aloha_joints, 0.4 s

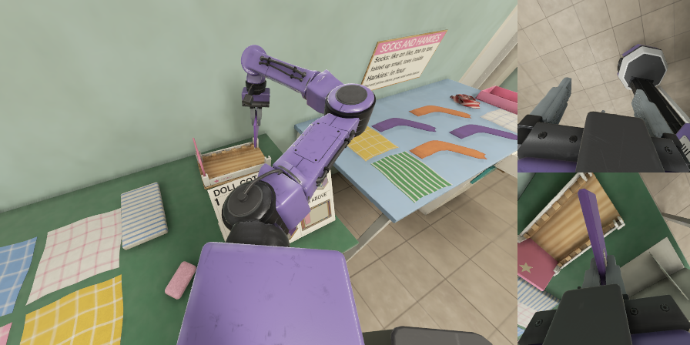R joints 68 138 106 91 -38 -110 81, 110 -718 273, 0 0 -100, -100 0 0, 12. L joints 92 113 120 124 -1 -159 85, 270 471 352, 0 0 -100, 0 -100 0, 94. Torso joints 754. Base. Head -86 48. Camera 56 -79 689, 5 -67 -74, -100 -7 0
[1.611, 1.975, 2.099, 2.172, -0.023, -2.778, 1.490, 1.00, 1.180, 2.406, 1.848, 1.584, -0.670, -1.913, 1.410, 0.12, 0.754, 0.000, 0.000, 0.000, -1.501, 0.838]

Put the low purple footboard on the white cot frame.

[1.608, 1.975, 2.103, 2.174, -0.021, -2.777, 1.493, 1.00, 1.243, 2.361, 1.797, 1.510, -0.722, -1.917, 1.256, 0.00, 0.754, 0.000, 0.000, 0.001, -1.500, 0.838]
